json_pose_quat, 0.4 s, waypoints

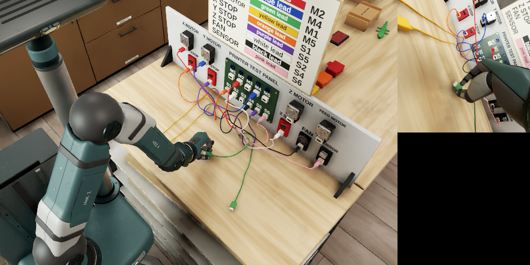R 12 522 20, 23 38 -90, -43 86 26, 2, tips 14 36 123, 16 61 124, 6 44 70. Base. Camera 496 30 1009, -45 42 -78, 69 73 -1
{"arm": {"position": [0.012, 0.522, 0.020], "rotation": [0.156, -0.201, 0.953, 0.167], "gripper": 0.002, "thumb": [0.014, 0.036, 0.123], "index": [0.016, 0.061, 0.124], "middle": [0.006, 0.044, 0.070]}, "base": [0.000, 0.000, 0.000]}

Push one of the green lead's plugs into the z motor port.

{"arm": {"rotation": [0.156, -0.201, 0.952, 0.168], "gripper": 0.010, "thumb": [0.015, 0.029, 0.124], "index": [0.015, 0.065, 0.125], "middle": [0.006, 0.043, 0.072]}}
